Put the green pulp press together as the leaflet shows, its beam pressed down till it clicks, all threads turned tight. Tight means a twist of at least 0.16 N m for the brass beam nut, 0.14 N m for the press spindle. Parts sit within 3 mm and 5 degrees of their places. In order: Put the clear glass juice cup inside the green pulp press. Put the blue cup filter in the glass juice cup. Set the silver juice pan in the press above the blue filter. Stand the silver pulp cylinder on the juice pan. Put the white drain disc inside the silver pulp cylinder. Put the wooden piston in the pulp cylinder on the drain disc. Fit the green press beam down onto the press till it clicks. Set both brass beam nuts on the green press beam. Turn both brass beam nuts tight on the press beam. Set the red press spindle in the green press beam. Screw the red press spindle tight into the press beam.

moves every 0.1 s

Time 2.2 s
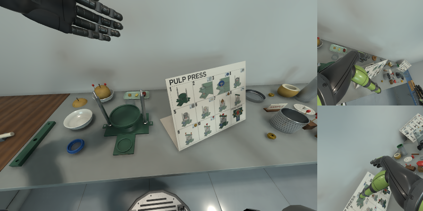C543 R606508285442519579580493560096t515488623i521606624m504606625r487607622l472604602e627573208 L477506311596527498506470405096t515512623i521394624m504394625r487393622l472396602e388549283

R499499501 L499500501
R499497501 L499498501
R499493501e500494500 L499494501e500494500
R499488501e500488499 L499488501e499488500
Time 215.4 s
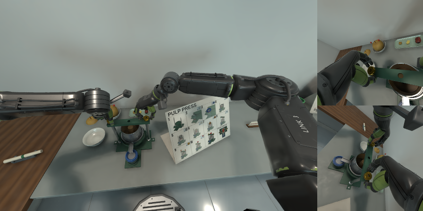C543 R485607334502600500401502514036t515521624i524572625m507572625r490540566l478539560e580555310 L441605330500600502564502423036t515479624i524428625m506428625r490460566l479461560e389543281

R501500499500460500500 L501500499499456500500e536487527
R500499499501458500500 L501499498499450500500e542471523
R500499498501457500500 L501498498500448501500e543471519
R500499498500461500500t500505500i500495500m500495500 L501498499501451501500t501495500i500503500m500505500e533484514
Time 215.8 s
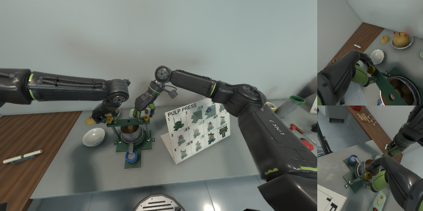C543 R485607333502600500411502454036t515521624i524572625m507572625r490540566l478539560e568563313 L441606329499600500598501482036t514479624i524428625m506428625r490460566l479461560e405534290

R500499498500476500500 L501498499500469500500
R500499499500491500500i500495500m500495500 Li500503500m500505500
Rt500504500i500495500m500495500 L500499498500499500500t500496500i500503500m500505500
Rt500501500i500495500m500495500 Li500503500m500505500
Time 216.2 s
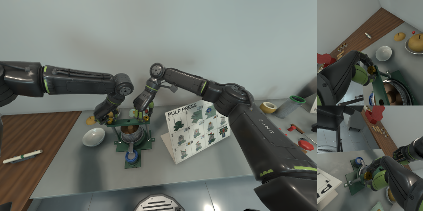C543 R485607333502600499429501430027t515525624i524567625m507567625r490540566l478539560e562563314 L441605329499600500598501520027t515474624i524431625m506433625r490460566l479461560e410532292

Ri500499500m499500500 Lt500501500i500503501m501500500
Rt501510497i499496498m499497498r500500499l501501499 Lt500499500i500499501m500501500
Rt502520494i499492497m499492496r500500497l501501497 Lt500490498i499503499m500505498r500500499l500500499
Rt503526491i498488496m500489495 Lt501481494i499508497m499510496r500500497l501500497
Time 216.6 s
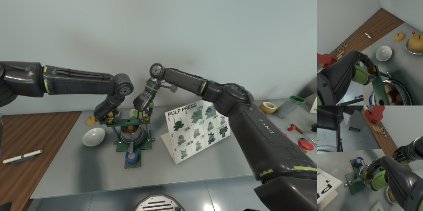C543 R485607333502600499429501430023t515528624i524565625m506565625r490541564l479540558e562563314 L441605329499600500598501520024t515472624i524433625m506434626r490460566l478461559e410532292

Rt502524492r500500497l501500497 Lt502478493i499510497m500512495
R500499498501503500500i498487496m500489496r500500497 L501499499500504500500r500500497l501499497
R501499498501518500500l500500498 L500499499500522500500t502479493m500512495r500500497l501500497
R501499499500534500500r500500497l500500498 L500499500501542499500r500500497l500500498e484492487
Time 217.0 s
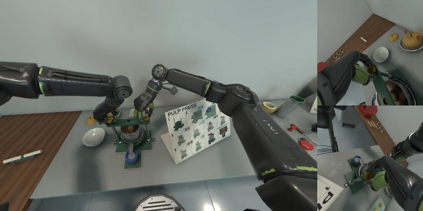C543 R485607333502600500421502439022t514528624i524564625m506565624r490540561l479540555e565564313 L441606329499600500600501505022t515471624i524434625m506435625r490460562l479461556e408532291

R501499499500542500500l500500498 L500498500501551500500t502478492i498510497m499513495r500500497l500500498
R500499499500543500500e532486493 L500498500500551500500t502477492r500500497l500500498
R500499499500541501500r500501497l500501498 L501499500500546500500t502476492i498511497l500499498
R501499499500539501500e518476494 L501499500501541500500m500513495r500499498l500499498e472502476
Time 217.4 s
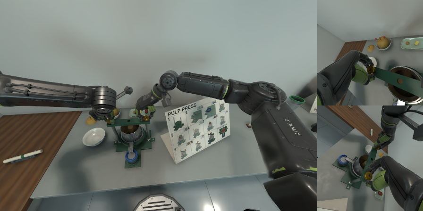C543 R485607334502600500400502504022t513528624i524564625m506565625r490541558l478540552e579558311 L441606330499600501572501431021t515471624i523434625m505435625r490460559l479460553e396530282

R501499500500538500500 L501499500501539500500
R501499499500538500500e502485498 L501499500500538500500
R501499500500538500500t505524492r500501499l500501499e498497501 L501499500500537500500i499510497r499499499l500499499e470515472
R501499500500539500500 L501499500500539500500
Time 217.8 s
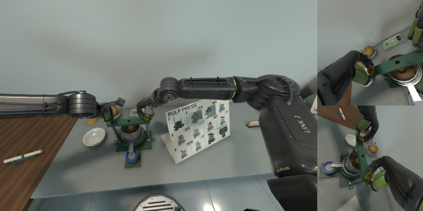C543 R485607334502600500418501558022t513528624i524564625m506565625r490542557l478541551e581552310 L441606330499600501522501403021t515472624i523435625m506436625r490459557l478459551e384534270

R501499500500543500500 L501499500500541500500
R501499500500545500500 L502499500500542499500r500499499
R501499500500542501500 L502499499500539499500
R501499500500540501500 L502499499500536500500
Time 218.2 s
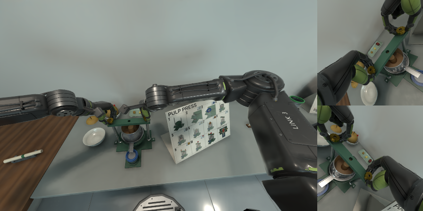C543 R485607334500600501469499595022t513528624i524564625m506565625r490542556l478542551e572550312 L441606330500600500463500407021t516471624i524435625m506436625r490458556l478459551e376540259

R501499500500539500500t506524492r500501499 L502499500500534500500
R501499500500539499500e462497504 L502499500501534500500e496517500
R501499500500538500500 L502499499501534500500e496524503
R501499500500539500500 L502499499500535499500t500475491m500511495r500499499e499526508
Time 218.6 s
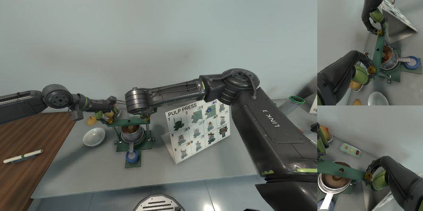C543 R485607334500600502526498597022t514528624i524564625m506564625r490543556l478542551e557549314 L441606330500600500422500437021t516472624i524435625m506436625r490458556l478459551e374546258

R501499500499544500500e457487496 L502499499500540500500e503528516
R501499500499550500500e454480493 L502499499500545500500e510526523
R501499500500555500500 L502499499500549500500
R501499500500558500500e460506493 L502499499500552500500
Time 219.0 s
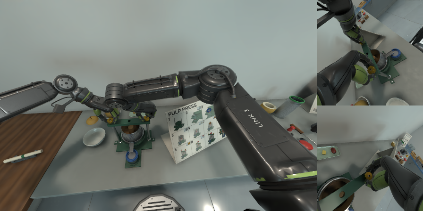C543 R486606334501600502586497552022t514528624i524564625m506564625r490543556l478542551e540546312 L441606330500600500400500501021t516471624i524435625m506436625r490457556l478459551e378556268

R501499500499559500500e462496489 L502499499500553500500
R501499499499558500500t505522493i498490497m500491496e465488486 L502499498500553500500t500478493i499509498m500511496
R501498499500541501500t503510498i499496499m500496499 L502499498500537500500t498490497i499504499m500505498
R501498498500518501500t502499500i500501500m499500500e490499496 L502499497500516501500t497501500i500500499m500499500
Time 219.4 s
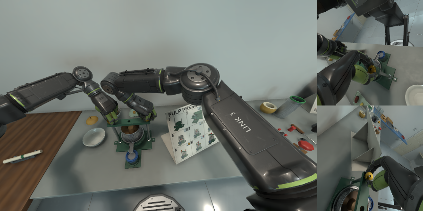C544 R486606334503600502599498486022t510528624i524563625m506566625r490543556l478542551e527544307 L442606329501600500419501559021t521471624i523433625m505437625r490457556l478459551e388557281

Rt503497500i500504500m499501499 Lt495503500i500498499m500496500
Rt504495500i500506500m500503499 Lt495504500i500496500m500494501
Rt503495500i500507500m500506500r500499502l500499501 Lt496505500i500494501m501492501r500501502l500501502
Ri500506501r500498506l501498505 L501499500t496505500i500497501m501494500r500502506l501502505
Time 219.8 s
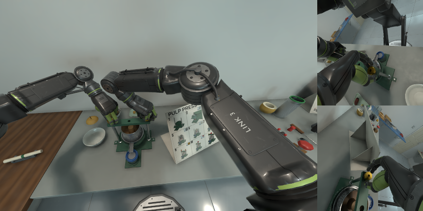C543 R486606334502600502599498484034t514522624i524570625m506571625r490542557l478541551e526543308 L441606329500600500420500560034t516477624i524428625m506430626r490458557l478459552e389557282

Ri500503501m500503501r500499504l500499504 Lt498503500r500501505l500501504
Rr500498504l500499503 Lt499501500r500501503
Rt501500501r500499505l500500502 Lt500499500r500500502l500500502
Li500499500r500500502
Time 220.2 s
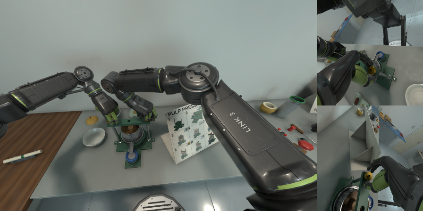C543 R485606334502600502599498484037t515521624i524572626m506573625r490540563l478540556e526543307 L441606329500600500420500560036t515479624i524428625m506428625r490459562l478460556e389557282

Rl501500502 Lr500500502
Rr500500502 Lr500500502l500500502
Rl500500502 Lr500500502
R502499499500484500500l500500502e507503503 L501499499500486500500r500500502
R502499499500461500500e518507508 L501499499500465500500l501500501
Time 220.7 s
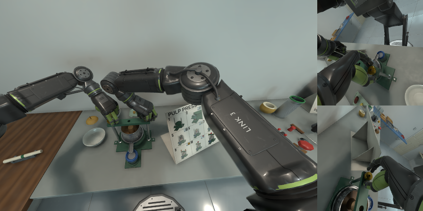C543 R485606334502600502600498494036t515521625i524572626m506573625r490540566l478540559e527543308 L441606329500600500415500553036t515479624i524427625m506428625r490459565l478460558e387557280

R501499499500449500500e526509510 L501499498500454500500r500501501
R501499498500446500500 L501498497500451500500
R501498499500447500500 L501498499500452500500l500500501
R502499500500448500500e534485503 L501499500500453500500e483493470
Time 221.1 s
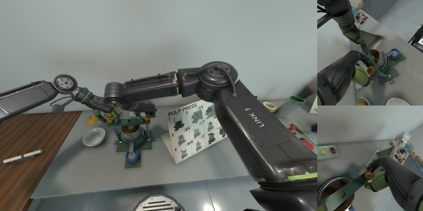C543 R485606334502600502574498567036t515521625i524572626m506573625r490540566l478540559e541543312 L441606329500600500401500485036t515479624i524427625m506428625r490460566l479461559e377557266

R502500499500451500500 L502499499500455500500
R502499499500455500500 L502499499500459500500
R501499499500458500500 L502499499500462500500
R501499499500459501500 L501498499500462500500
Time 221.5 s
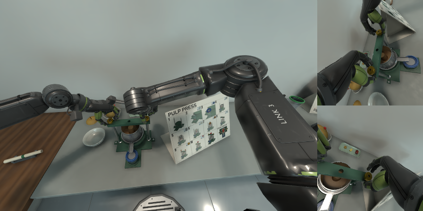C543 R485607335501600502521498598036t515521625i524572626m506573625r490540566l478540559e557540312 L441606329500600500425500434036t515479624i524428625m506428625r490460566l478461560e372554258

R501499498500459500500 L501499499500462500500
R502499499500457500500 L501499499500460500500e503506508
R502500499499453500500e538508494 L501499500500457500500
R501499499499458501500t500506500i499494500m500495500 L501499501501461500500t500495500i500505500m500504500e509505521
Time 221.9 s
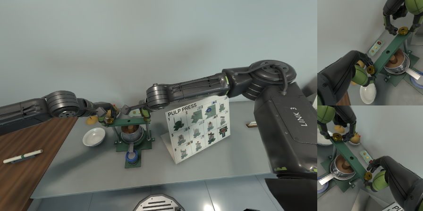C543 R485607334502600501448500586036t515521625i524572626m506573625r490540566l478540559e574543311 L441606329500600500483500401036t515479624i524428625m506428625r490460566l478461560e374554261

R501498500500478501500 L501498501501478501500
Rt500506500i500493500m500495500 Lt500495500i500505500m500504500
Ri500493500m500495500 Lt500496500i500505500m500504500
R500499499500500500500t500500499i500498500m500495500 Lt500501500i500505500m500504500
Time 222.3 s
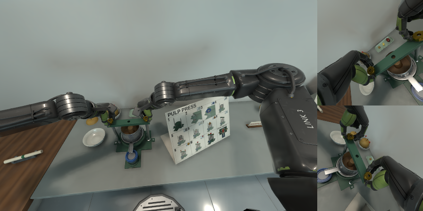C543 R485607334501600501433500574025t515526625i524565626m506566625r490540566l478540559e577544310 L441607329500600501502501400026t515474625i524434626m506432625r490460566l478461560e375556264

Rm500495500 Li500505500m500504500
Rt501514497i499492498m500496498r500500499 L501499499500500500500t501489497i499505498m500504498l500500499
Rt502527492i498486495m500491495r500500497l500500498 Lt502473491i498511496m500509496r500500497l500500497
Rt503530490i498484495m500490495l501500497 Lt504461484i497516493m499515493l501500497
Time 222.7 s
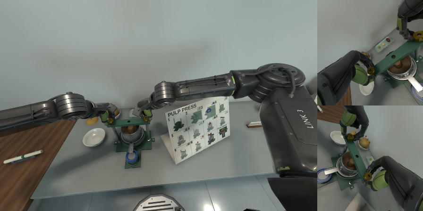C543 R485607334501600501432500574022t515527624i524564626m506564625r490540565l478540559e577544309 L441607329500600501502501400023t515473624i524436625m506434625r490460565l478461559e375556264

Rr500500497 Li498518493m499516493r500500497
R501499499500504501500t503531488i497482494m500488495r500500497l501501498 L501498499500504500500i498519493r500500497l501499498
R501499499500513500500t503534486i496480493m499486494r500500497l500500498 L501498500500513500500l501500498
R501499499500519500500t504536485i496480492m499485493r500500497l500500498 L501498499500519500500m500516493r500500497l500500498
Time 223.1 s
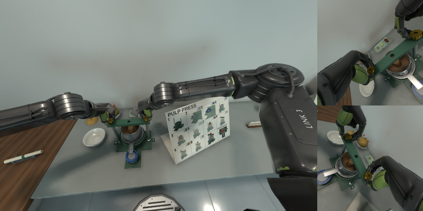C543 R485607334501600501439500579021t514528624i524563626m506564625r491540561l479540555e576544310 L441607329500600501493501400020t516471624i525437625m506435625r490460561l479460555e374556262

R502499500500520500500r500500497l500500498 L501498499500519500500i496517494r500500497l500500498
R504499501500519500500t508537484i497479492m500484492l500501498 L503499499500518500500
R506499501501518500500t511537484i497480492m500483492r500501498l500501498e487495501 L505499498500517500500t498466484i496518493r500499498l500499498
R506499501501517499500 L505498498500515500500
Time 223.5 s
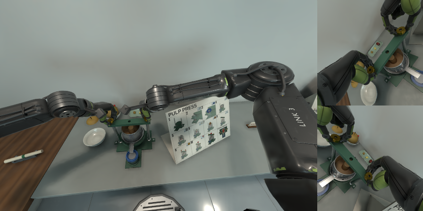C543 R486607334500600501464499593019t509529624i525561625m506564625r491540558l479541553e571543311 L442606329500600500467500406019t521470624i523436625m506435624r491460558l479460553e373556259

R506499501500515499500 L504498498500514500500
R506499500500512500500t514537484r499501499l500501499 L504498498500511500500t495467485r499499499l500499498
R506499500500507500500
hold
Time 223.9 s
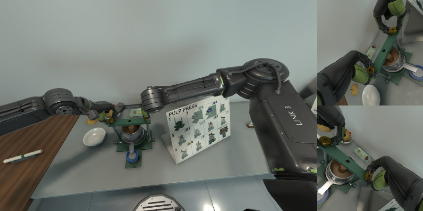C543 R486607334500600501479499598019t509529624i526562625m506564625r490541557l478542552e568542311 L442606329500600500454500411019t521470624i523436625m505435624r490459557l478458551e373557258

Rt515537483r500501499l500500499 Lt493467485r500499499
hold
hold
Rt509524492i496487495m499489495 Lt495479493i499511497m500510496
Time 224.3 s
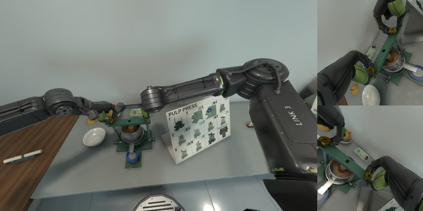C543 R486607334500600501479499598019t511529624i526562626m506564625r490542556l478542551e568542311 L442606329500600500454500411019t521470624i523436625m505435624r490458556l478458551e373557258

Rt501504499i499497499m500498499 Lt499496499i500502499m500502499
Rt499498500i500501500m500502500 Lt500502500i500498500m500498500
Rt499496500i500503500m500503500 Lt500503500i500496500m500496500
Rt500493500i500508499m500508500r500499502l500500501 Lt500508500i500492500m501493500r500501502l500501501
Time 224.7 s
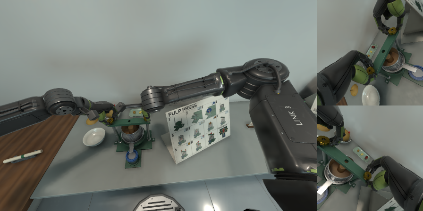C543 R486607334500600502479499598024t510527624i527565626m506566625r490542556l478542551e568542311 L443606329500600500454500411023t520472624i523435625m505433625r490458556l478458551e373557258

Rt503490500i500512499m500509500r500499504l500499503 Lt497511500i500491500m501490500l500501503
Rt504493500i497510499 Lt496508500m501494500r500501506l500501503
Ri497504500r500499506l501498505 Lt496503500l501502506
Rt502500500l501499503 Ll500501504
